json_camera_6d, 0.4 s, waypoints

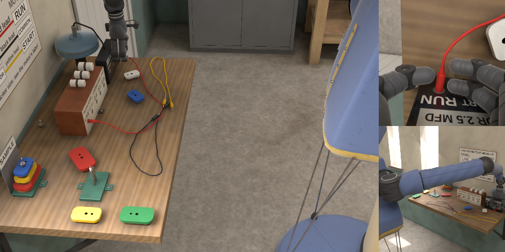R -272 -285 1940, 6 77 63, -6 63 -77, 17, tips 0 -21 159, 15 19 160, -15 19 160. Base. Camera 1057, -4 -77 -64
{"arm": {"position": [-0.272, -0.285, 1.940], "rotation": [0.996, -0.006, -0.088, -0.064, 0.635, -0.770], "gripper": 0.017, "thumb": [0.000, -0.021, 0.159], "index": [0.015, 0.019, 0.160], "middle": [-0.015, 0.019, 0.160]}, "base": [0.000, 0.000, 0.000]}

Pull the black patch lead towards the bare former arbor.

{"arm": {"position": [-0.261, -0.288, 1.896], "rotation": [0.987, 0.050, -0.155, -0.152, 0.632, -0.760], "gripper": 0.016, "thumb": [0.000, -0.020, 0.159], "index": [0.015, 0.018, 0.160], "middle": [-0.015, 0.018, 0.160]}, "base": [0.000, 0.000, 0.000]}
